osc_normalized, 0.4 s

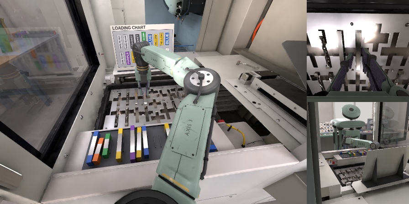R 842 -38 101, 0 0 -100, 0 -100 0, 24. Base. Head -8 41. Camera 239 -11 542, 75 -10 -66, -14 -99 0

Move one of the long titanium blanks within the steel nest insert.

[-0.014, -0.005, -0.097, -0.002, 0.002, -0.014, 0.59, 0.000, 0.000, 0.000, 0.000, 0.000]
